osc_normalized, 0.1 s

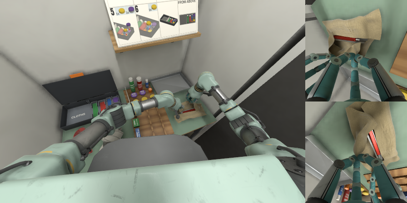R 537 -323 894, 17 4 -98, -67 74 -8, 0, tips 0 -4 148, 10 7 148, -5 5 148. L 489 -234 873, 24 -52 -82, -49 66 -57, 0, tips 0 2 147, 8 -5 147, -4 -8 147. Base. Head -5 55. Camera 99 -9 1532, 57 -5 -82, -9 -100 0

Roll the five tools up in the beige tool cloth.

[-0.042, -0.012, 0.010, 0.003, -0.009, -0.001, 0.55, 0.000, 0.000, 0.000, 0.000, 0.000, 0.000, 0.000, 0.000, 0.000, -0.021, 0.021, 0.005, 0.000, 0.000, 0.000, 0.59, 0.000, 0.000, 0.000, 0.000, 0.000, 0.000, 0.000, 0.000, 0.000, 0.000, 0.000, 0.000, 0.000, 0.000]
